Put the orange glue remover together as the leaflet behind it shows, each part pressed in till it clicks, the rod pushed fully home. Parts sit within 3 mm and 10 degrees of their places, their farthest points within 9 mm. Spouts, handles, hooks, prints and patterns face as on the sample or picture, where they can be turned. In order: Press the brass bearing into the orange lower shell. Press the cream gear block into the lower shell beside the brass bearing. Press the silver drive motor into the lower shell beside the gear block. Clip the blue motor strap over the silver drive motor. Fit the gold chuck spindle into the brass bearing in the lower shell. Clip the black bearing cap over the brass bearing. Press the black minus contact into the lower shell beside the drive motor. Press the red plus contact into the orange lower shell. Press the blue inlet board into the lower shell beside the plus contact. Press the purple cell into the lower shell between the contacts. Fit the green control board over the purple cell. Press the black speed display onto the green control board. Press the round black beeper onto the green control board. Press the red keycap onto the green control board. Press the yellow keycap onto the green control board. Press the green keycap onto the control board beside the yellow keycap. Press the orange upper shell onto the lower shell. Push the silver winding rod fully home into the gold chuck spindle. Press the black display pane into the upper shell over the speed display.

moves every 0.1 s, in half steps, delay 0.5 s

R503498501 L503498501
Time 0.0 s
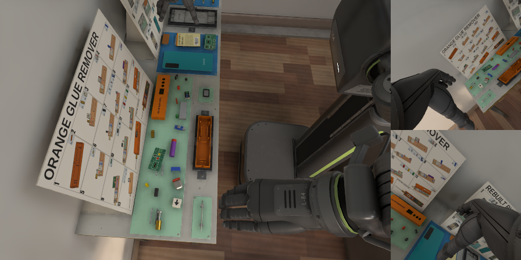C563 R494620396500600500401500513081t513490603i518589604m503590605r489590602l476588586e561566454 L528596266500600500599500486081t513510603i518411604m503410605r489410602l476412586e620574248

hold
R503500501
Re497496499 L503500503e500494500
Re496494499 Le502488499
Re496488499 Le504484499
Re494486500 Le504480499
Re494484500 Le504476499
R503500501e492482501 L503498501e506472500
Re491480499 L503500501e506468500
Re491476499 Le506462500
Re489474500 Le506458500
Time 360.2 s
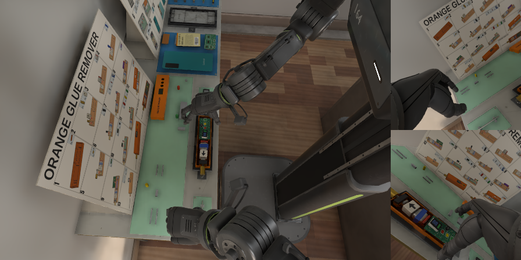C563 R510659336500600500400500508081t513490603i519586605m505588605r492534555l482533549e585614391 L499640269501598521600500493017t513482605i513440606m506464563r492467556l482467550e575586204

R486500550500526500500t500505499i500490499m500488500
R481498566501536502500t500503498i500490499m500488500e516502492
R476500578501542502500t500507499i500488500m500488500e527506476
R475500585500546500500t500510499i500488500m500489500e535510454
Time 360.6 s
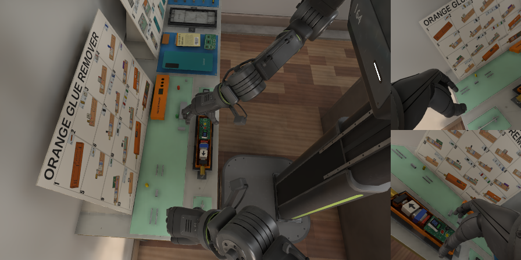C563 R510659337500600500400500509064t513500606i520576606m505575605r492534555l482533550e585614391 L499640269501598521600500493017t513482605i513440606m506464563r492467556l482467550e575586204

R474500590500548500500t500512500i500489500m500495500e532510446
R474500590500550500500t500512500i500495500m500496500
R475502591502550499500t500511500i500497500
R472500590503550501500t500501500e492506471
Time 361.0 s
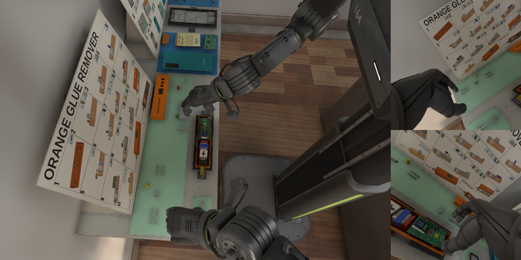C563 R507659344500600500402500522046t513506605i520566605m505562605r492534555l482533550e586614391 L499640269501598521600500493017t513482605i513440606m506464563r492467556l482467550e575586204

R472502590503548501500t500504499i499495499m500496499r500500499l500500499e484506474
R475500585503546501500t500503500i500499500m501500500r500499500l501500500
R479500573500540500500m500499500r500499500
R484498558500532500500t500507499i500498500m500498499r500500499l500500499
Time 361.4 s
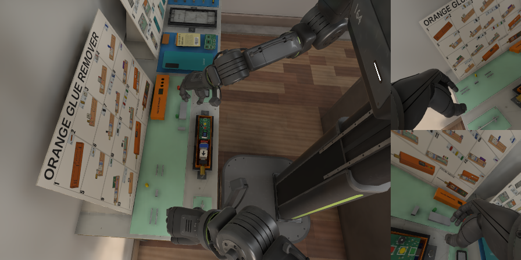C563 R502659359500600499412501548021t513520604i520554605m505554605r492534555l482533550e590615384 L499640269501598521600500493017t513482605i513440606m506464563r492467556l482467550e575586204

R490500539500522500500t499500500i500501500m500501500r500501500l500500501
R495500523t499500500l500500501
R498498511r500500501l500500501
hold
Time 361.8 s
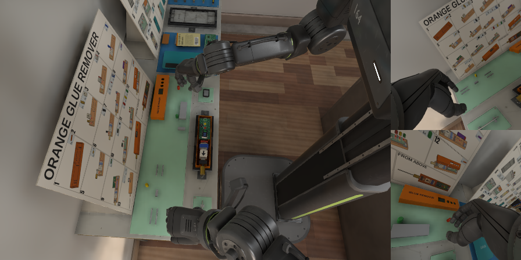C563 R498660370500600500425500566016t513524604i520552605m505552605r492534555l482533550e589616381 L499640269501598521600500493017t513482605i513440606m506464563r492467556l482467550e575587204

hold
hold
R503500501
hold
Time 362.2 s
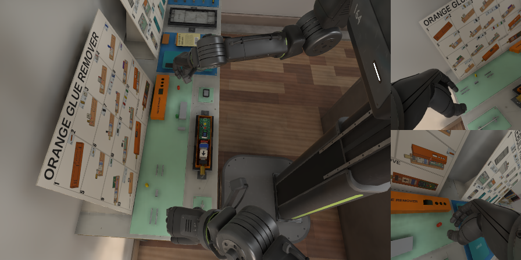C563 R496660377500600500434500575015t512526604i520553605m505552605r492534555l482533550e586616380 L499640269501598521600500493017t513482605i513440606m506464563r492467556l482467550e575587204

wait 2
R499500498
R496502495500502500500
R487508488
R481516481
R479524482
R484528484
R493530492
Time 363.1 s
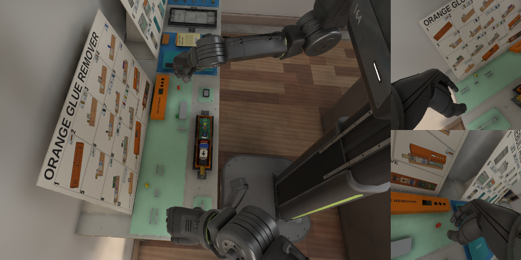C563 R496660377500600500434500575015t512525604i520553605m505553605r492534556l482533550e586616380 L499640269501598521600500493017t513482605i513440606m506464563r492467556l482467550e575587204

R499528496
R500520500501500502500
R501514502
R501506502
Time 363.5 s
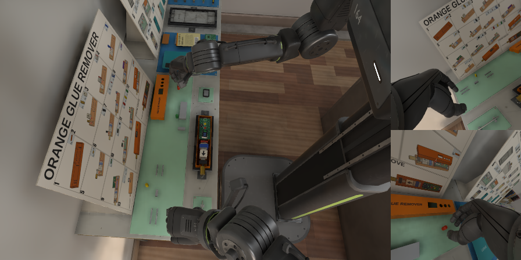C563 R493662374500600500435500576015t512525604i520553605m505553605r492534556l482533550e583616378 L499640269501598521600500493017t513482605i513440606m506464563r492467556l482467550e575587204

hold
hold
hold
Rt500504500i500496500m500496500
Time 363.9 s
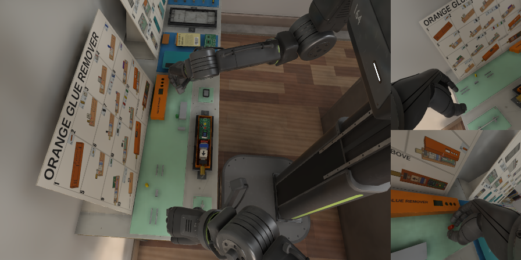C563 R493667373500600500435500576015t512525604i520553605m505553605r492534556l482533550e582617376 L499640269501598521600500493017t513482605i513440606m506464563r492467556l482467550e575587204

hold
Rt500504500i500496500m500495500
Rt500504500i500496500m500495500
Rt500504500i500496500m500495500
Rt500504500i500496500m500495500
Rt500499500i500495500m499500500
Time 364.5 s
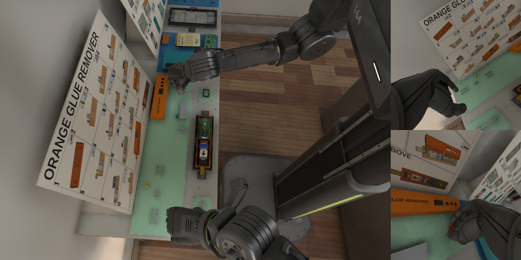C563 R492667373500600500435499576012t512527604i520551605m506551605r492534556l482533550e581617376 L499640269501598521600500493017t513482605i513440606m506464563r492467556l482467550e575587204

Rt500502499i500498500m500499499
Rt501504499i499500500m500498499r500500499l500500499
Rt501505499r500500498l500500498
Ri500500499
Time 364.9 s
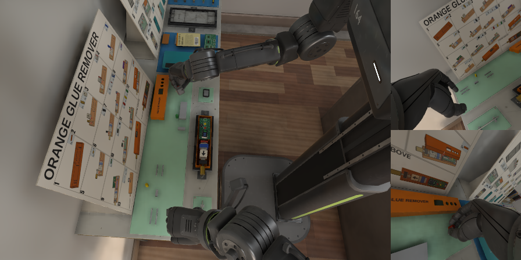C563 R492667373500600500435499576003t512531605i520546605m506546606r492534556l482533550e581617376 L499640269501598521600500493017t513482605i513440606m506464563r492467556l482467550e575587204

Rt500504499i500498499r500500498
hold
hold
hold
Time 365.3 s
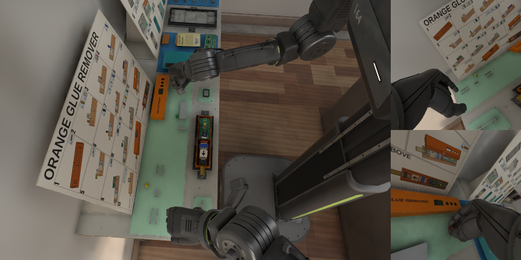C563 R492667373500600500435499576003t513531605i520546606m506545605r492534555l482533550e581617376 L499640269501598521600500493017t513482605i513440606m506464563r492467556l482467550e575587204

R503496501
R503490501
R503480501
R502464499
R504450494500498500500
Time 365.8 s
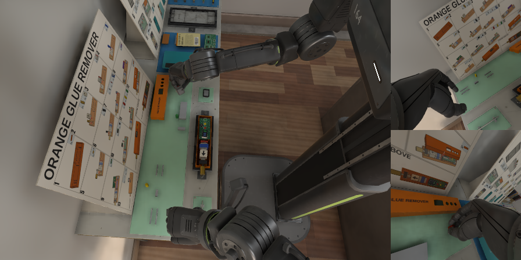C563 R492667373500600500435499576002t513531605i520546605m506545606r492534553l482533548e581617376 L499640269501598521600500493017t513482605i513440606m506464563r492467556l482467550e575587204

R515446478500494500500e514500480
R527450455500488500500e529502460
R542464426500482500500e542500451
R553478403500476500500
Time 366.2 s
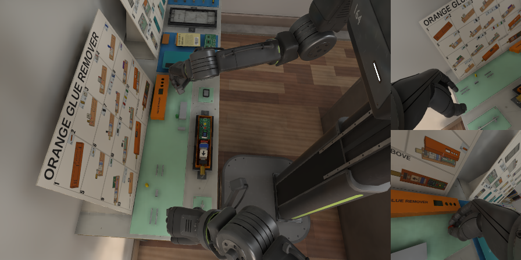C563 R492665373500600500435500576002t513531605i520546605m506545606r492534553l482533548e582617376 L499640269501598521600500493017t513482605i513440606m506464563r492467556l482467550e575587204

R562490385500472500500
R565496378500468500500
R567500375500468500500
R564500380498470501500
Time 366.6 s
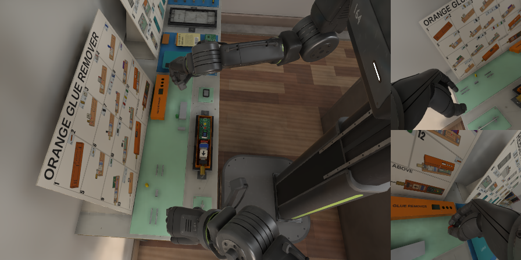C563 R495658369500600500432500573002t513531605i520546605m506545606r492534553l482533548e585617372 L499640269501598521600500493017t513482605i513440606m506464563r492467556l482467550e575586204

R557504395497474499500e533494480
R546506418497478499500
R530506447
R520504472
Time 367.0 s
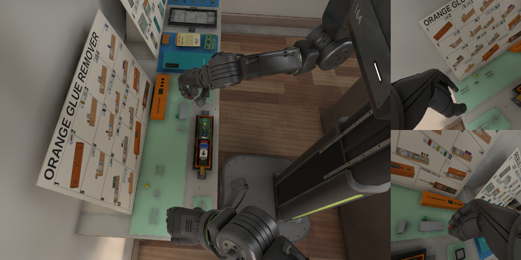C563 R502656354500600501423499564002t513531605i520546605m506545606r492534553l482533548e592616367 L499640269501598521600500493017t513482605i513440606m506464563r492467556l482467550e575586204

hold
R505500496500498500500
hold
hold
